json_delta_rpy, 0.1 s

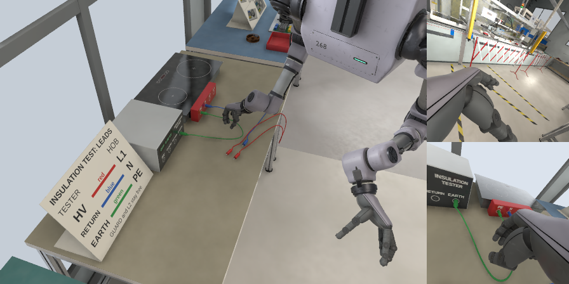R 38 -446 90, 17 -9 -98, -20 -98 6, 22, tips 15 28 124, 22 66 125, 5 65 125, -11 40 66, -27 37 60. L 361 309 331, 83 10 -55, 17 -98 8, 96, tips 15 12 123, 26 -105 124, 5 -106 125, -16 -106 122, -40 -102 103. Base. Camera 971 389 1158, -51 -52 -69, -71 71 0

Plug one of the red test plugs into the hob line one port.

{"right": {"position": {"x": 6.5, "y": 11.8, "z": -1.2}, "rotation": {"roll": -0.8, "pitch": -0.6, "yaw": 4.0}}}
